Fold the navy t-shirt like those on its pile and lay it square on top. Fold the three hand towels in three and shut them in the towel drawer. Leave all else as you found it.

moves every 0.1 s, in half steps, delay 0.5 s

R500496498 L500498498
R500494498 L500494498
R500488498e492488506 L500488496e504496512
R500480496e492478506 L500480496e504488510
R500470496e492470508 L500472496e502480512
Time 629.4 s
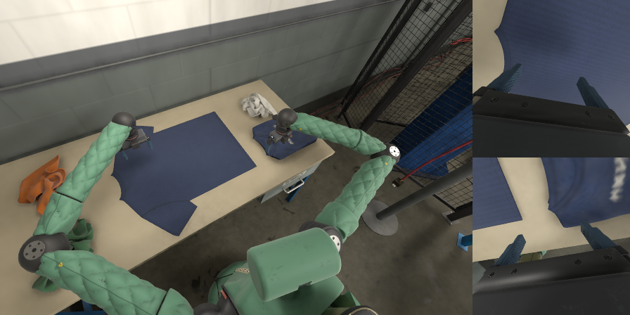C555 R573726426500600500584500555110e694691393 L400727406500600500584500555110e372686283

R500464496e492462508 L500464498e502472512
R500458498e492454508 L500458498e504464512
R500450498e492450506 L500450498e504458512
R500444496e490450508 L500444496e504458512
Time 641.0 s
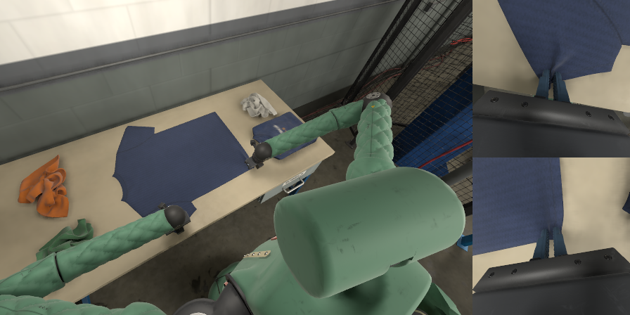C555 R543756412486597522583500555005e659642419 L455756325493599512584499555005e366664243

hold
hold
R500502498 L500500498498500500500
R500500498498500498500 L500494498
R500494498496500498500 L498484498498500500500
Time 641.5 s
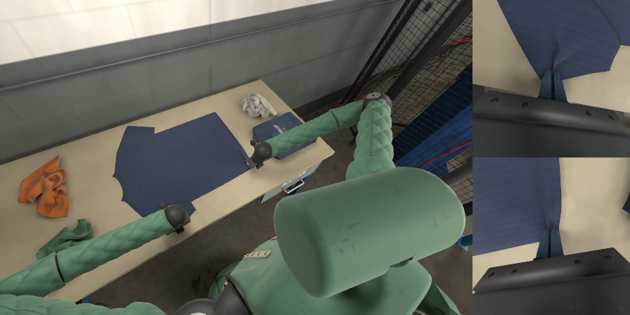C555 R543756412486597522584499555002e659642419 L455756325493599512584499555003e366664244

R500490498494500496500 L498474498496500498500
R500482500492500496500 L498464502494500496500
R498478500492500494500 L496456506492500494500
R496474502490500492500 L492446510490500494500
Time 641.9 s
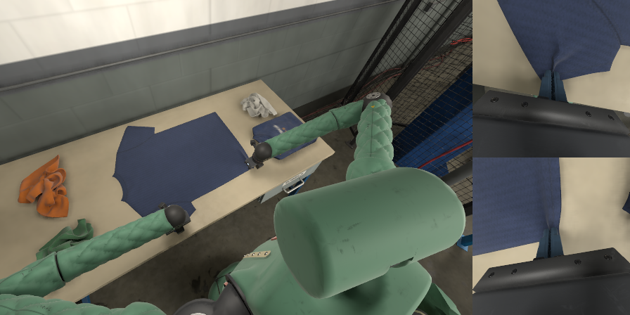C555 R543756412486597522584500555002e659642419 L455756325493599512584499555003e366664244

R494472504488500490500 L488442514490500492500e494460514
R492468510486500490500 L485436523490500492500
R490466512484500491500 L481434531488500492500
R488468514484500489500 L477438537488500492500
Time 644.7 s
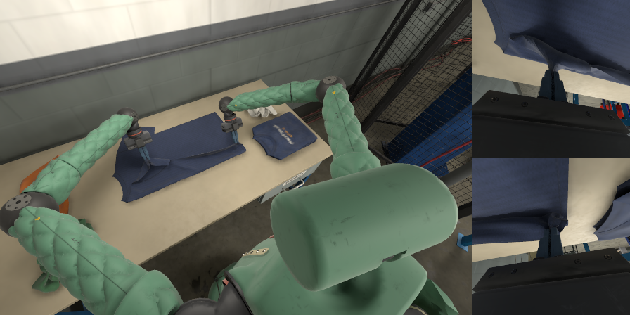C555 R522742443531583453584500555002e614636433 L411728398528585456584500555003e379648297

R498516500490500492500 L496542504492500496500e556536554
R498512498492500494500 L496532500494500498500
R500508498494500496500 L498526500496502498500
R500506498 L498518498
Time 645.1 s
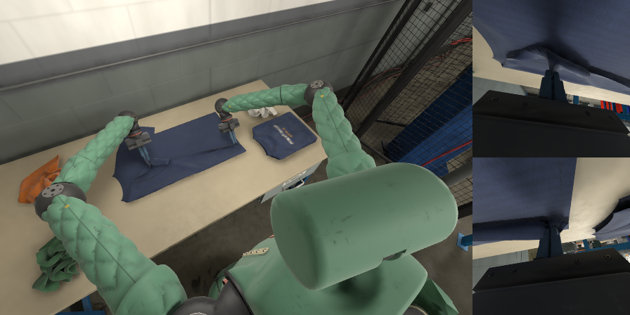C555 R520747446536575445584500555002e604643433 L407739404533580450584500555003e388657309

R500504498498500498500 L502510496498500498500
L500502496
hold
hold
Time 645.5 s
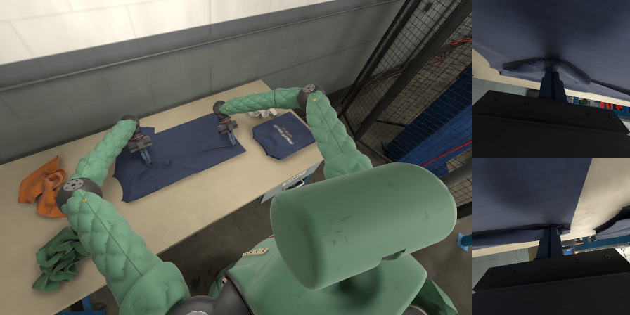C555 R519752447540568439584500554002e598648433 L406750407536575445584501555003e395663316

hold
R502494496 L502494492
R502492494 L506488488
R504488492 L509478480
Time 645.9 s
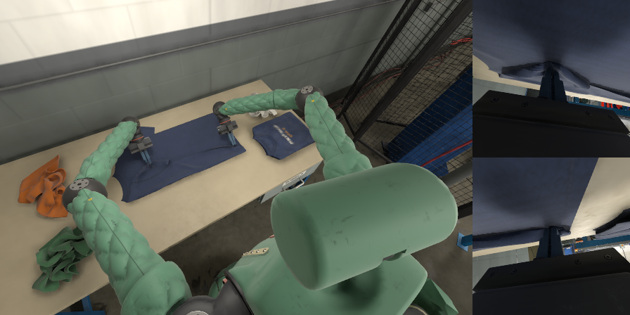C555 R519753447540567438584500554002e596650433 L406752407536574443584500554003e398666318

R506486488 L515468473
R508482486 L519456465
R509478484e490496500 L523448457e477482477
R511476482 L526442449e473478471
R511476480500498500500 L530440447e473480465
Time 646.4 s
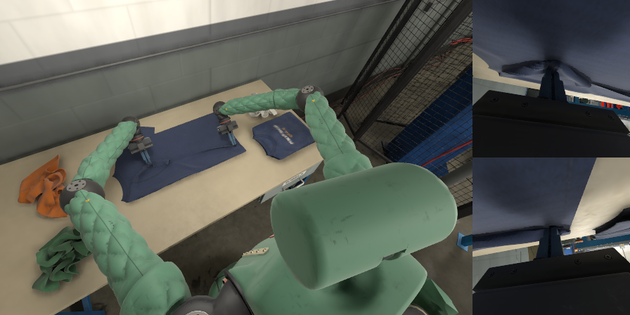C555 R520752446540567438584500555002e597649433 L407751405536574444584501554003e396665317

R513478478 L534442443e473484461
R513478478 L534444439e475486463
R513478480 L532450443e479486465
R511482482 L526460453
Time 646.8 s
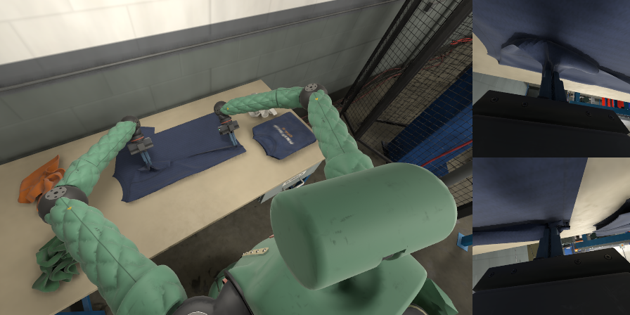C555 R521749444540567438584500555002e600647433 L411742398536575444584501554003e388661308

R506494490498500498500 L511488478498500498500
R498502502496500496500 L494514504496500496500
R492512510494500494500 L483544527494500494500
R488516514494500494500 L475562539492500494500
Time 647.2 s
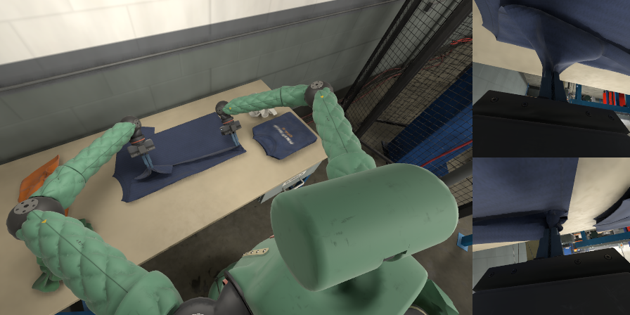C555 R524745439541567438583500555002e604643433 L418730386536575444584501554003e380654296

R488516512494500496500 L475564541494500496500
R492514510494500496500 L477556537496500498500e552536566
R494512508496500496500 L481544529
R494512508496500496500 L483536525498500500500
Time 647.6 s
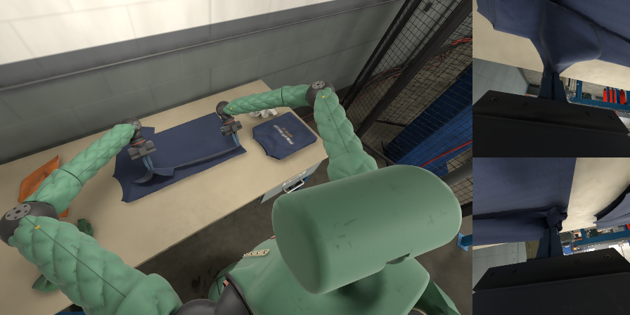C555 R525744438542565437583500555002e605643433 L419729383537573443584500555003e378654293

R494510506 L485530519498500498500
R494510506498500498500 L489524516
R496504504 L492514510
R498500500 L496508504
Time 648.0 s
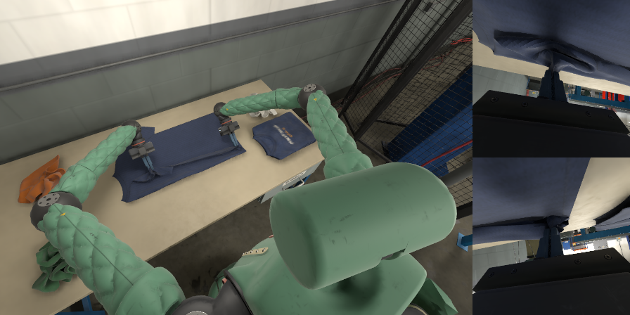C555 R522749442544560433583500555002e599647433 L414743392540568439584500555003e386662304

R498498498500500500500 L498502500
L500498498500500500500
R500496498
hold
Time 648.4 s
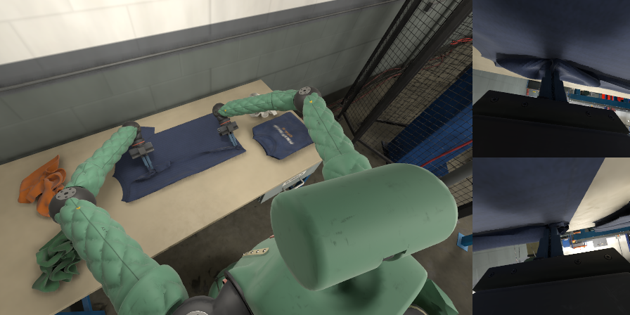C555 R521751444545558432584500555002e594651432 L411749397541567438583500555003e392666310

hold
hold
R500494496 L500492494
R502492496502500500500 L502484494
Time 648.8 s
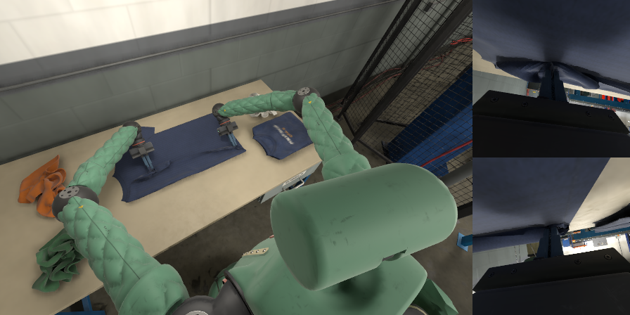C555 R521752444545558432584500555002e593651432 L411750398541567438584500555003e393667312

R504486494504500502500 L502470490504500502500
R504482494506500504500 L504458488
R506476492508500506500 L505444484506500504500e488472494
R508472490508500506500 L509434480508500504500
R510468488510500508500 L513424474510500506500
R512466486512500508500 L515422467508500506500
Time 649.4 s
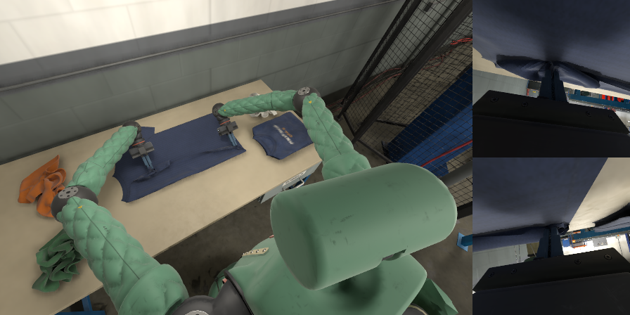C555 R521751444545558432584500555002e594651432 L411749397541567438584500555003e392666311

R511464484512500508500e524474501 L517422465510500506500e475466471
R511464484514500510500e526472501 L519424463512500508500e475460469
R513462482516500511500e532474499 L521424459514500510500e473460459
R515460477518500511500e538474497 L522420455518500511500e470460451
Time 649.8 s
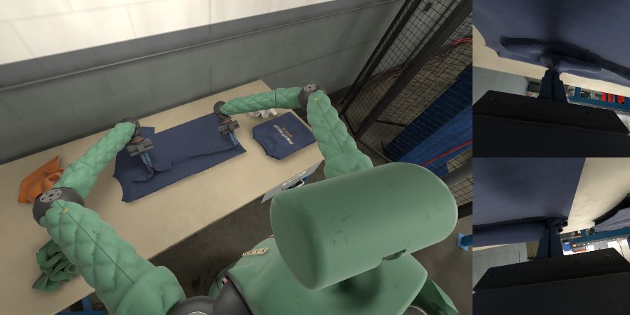C555 R522747443543563435583500555002e599647433 L412738394538571441584500555003e386659305

R517460473518500513500e546474494 L526422453518500511500e474462453
R519464473518500513500 L528432449518500511500
R519474473518500513500 L530452447520500511500
R517486471518500511500 L530476447520498511500
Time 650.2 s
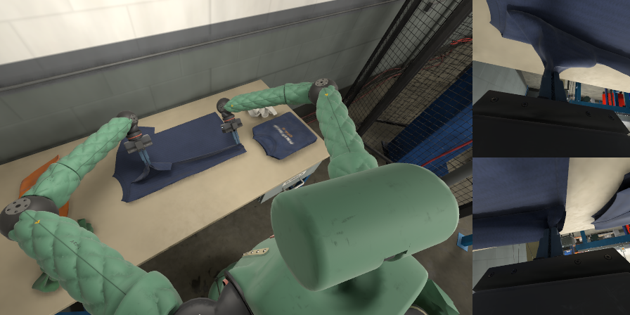C555 R525740440539572442583500555002e609639433 L416723388534578447584500554003e377649294

R517498471520502511500 L530496449518498511500
R517506473518502511500 L528508451516500511500
R515512477514500510500 L525516457514500510500e493502474
R511512482512500508500 L521516465512500508500
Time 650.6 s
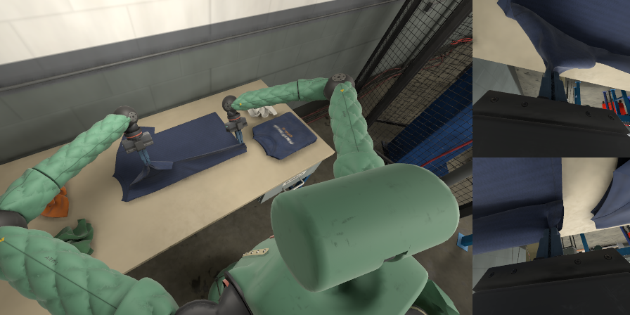C555 R528734436532581451583500555002e623632432 L421709379528586457584500554003e370639280

R508508488508500506500 L513512478508500504500
R506504490504500504500 L507510484504500502500
R502502494502500502500 L504504492502500502500
hold
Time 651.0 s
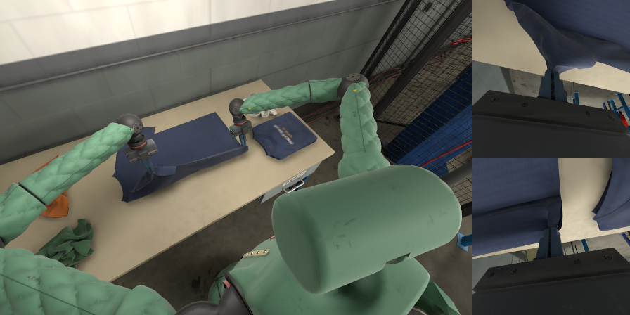C555 R532732430523591465584500555002e633629429 L428706367518594472584500555003e366638268

hold
hold
hold
hold
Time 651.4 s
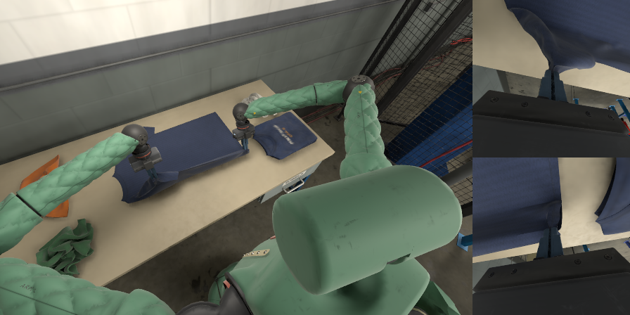C555 R534735427519594471584500555002e638630428 L431709362515596478584500555003e365638263

hold
hold
hold
hold
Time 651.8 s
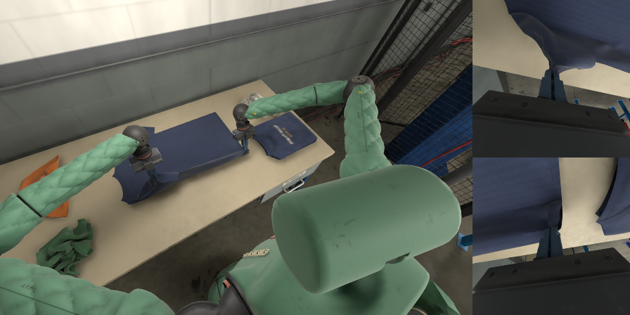C555 R534735427519594471584500555002e638630428 L431709362514597478584500555003e365638263

hold
L500500496
R500498498500500498500 L500504494
R500502498498500498500 L500512492498500498500
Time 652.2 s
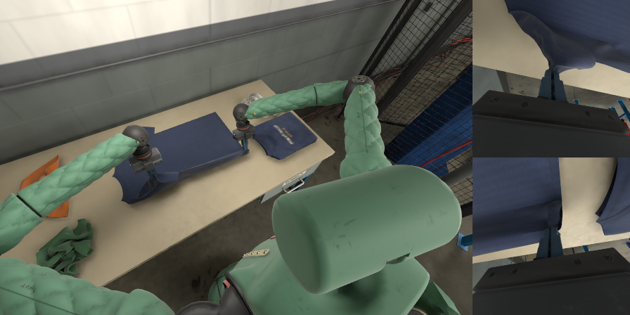C555 R534735427519594471584500555002e638630428 L431709362514597478584500555003e365638263

R500506498496500496500e472506509 L500520492496500496500
R498506500494500496500e468504511 L500522494496500496500
R496504502494500494500 L498522496496502496500
R494504506490500492500 L494518504492502494500
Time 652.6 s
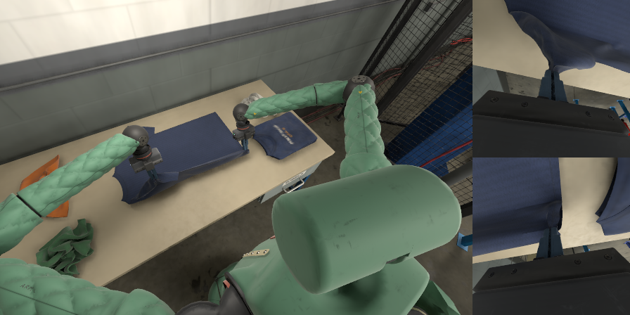C555 R534735427519594471584500555002e638630428 L431709362514597478584500555003e365638263

R490502510488500490500 L488512514488500492500
R483500521486500490500 L477506531486500492500
R479500529486500490500 L469504543488500492500
R479502529486498490500 L468506547488500492500e520510561
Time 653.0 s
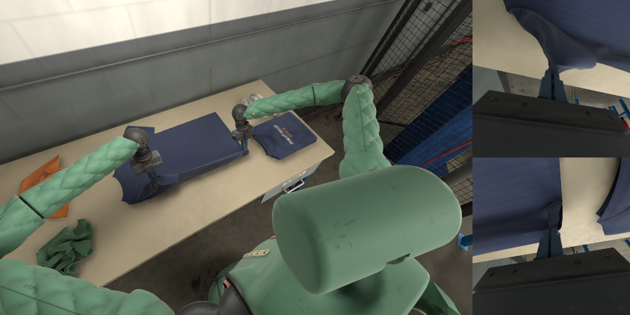C555 R534737427521592468584500555002e636630429 L431713361516596476584500555003e365640263

R481502527486498490500 L468508547488500490500e522512563
R485502523486500490500 L471514543488500492500e524516563
R489506516488500490500 L477524537490500494500
R492512512490500492500 L479534535490500494500
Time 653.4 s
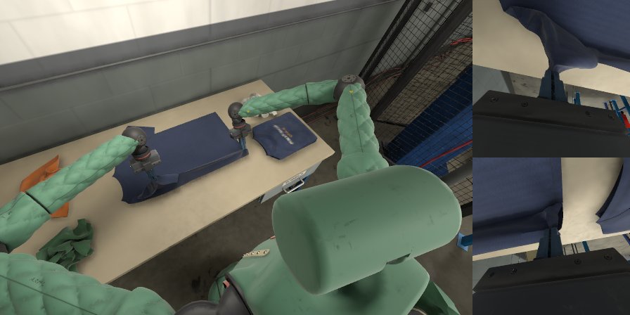C555 R531738430527588460584500555002e629632430 L428717365521592468584500554003e367643268

R490514510490500492500 L477542535490500492500
R492516512490500492500 L477548535490500492500
R490518512490500492500 L477550535490500494500
R490518512490500492500 L479548535492500494500
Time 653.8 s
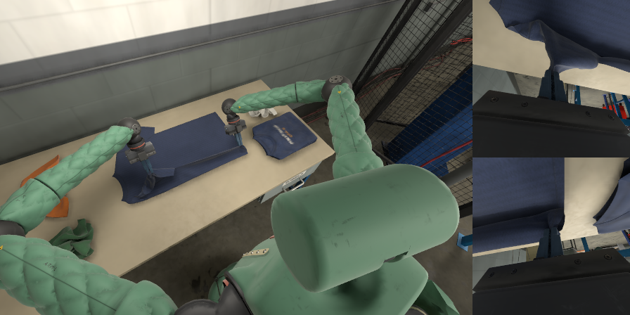C555 R527739436533581451583500555002e618635432 L422719375527587459584500555003e370645279

R490516512490500492500 L479542533494500494500
R490514512490500492500 L479542533492500496500e546532568
R490514512490500494500 L479538535492500496500e550528570
R492514512492500494500 L481536535494500496500
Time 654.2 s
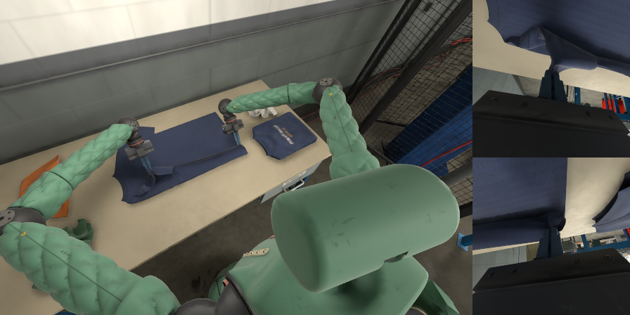C555 R525742439537574444583500555002e610640433 L417728383532582452584500555003e375651288

R492514512492500494500e436532496 L481538533494502496500
R492510510494498494500 L483532527496502498500
R492510508494498494500 L483526523496500498500
R494508504496500496500 L487522516496500498500
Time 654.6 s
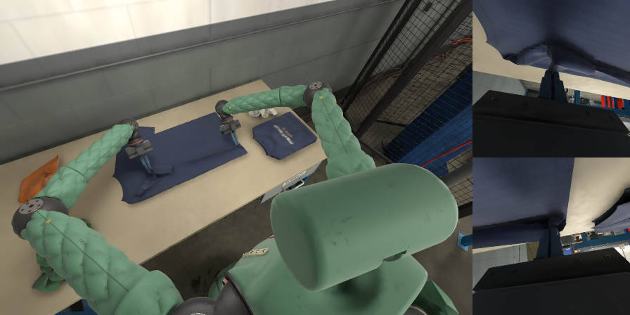C555 R523746442541568439584500555002e602645433 L413738390535577448583499555003e382657299

R494504502496500498500 L490518512498500498500
R498500502498500498500 L494510508
R498500500498500498500 L496504504500500500500
hold
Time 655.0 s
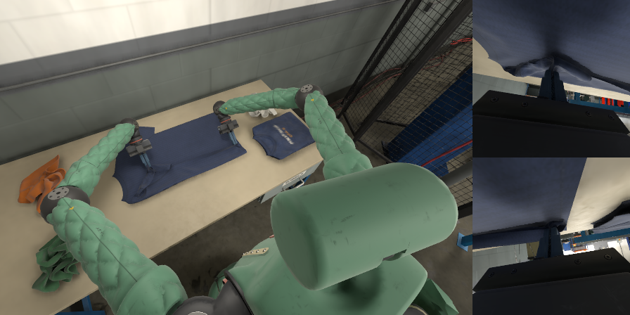C555 R521750446543562434584500555002e595649433 L408746398537573443584500555003e390662310

hold
R500496498
hold
hold
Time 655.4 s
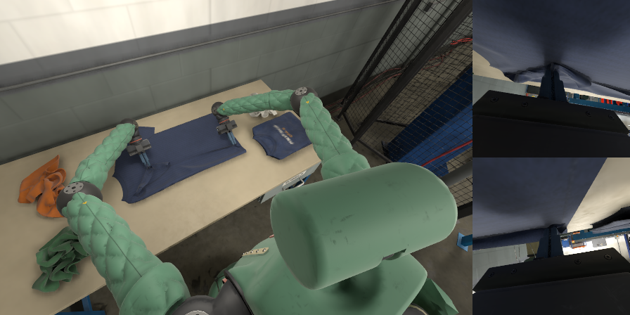C555 R520752447545558432583500555002e591651432 L406751403539571441584500555003e395666315

R500498498 L496498500
R498498500 L494500506
R496498504 L490502512
R494500506 L487504516
R494502506 L485504517
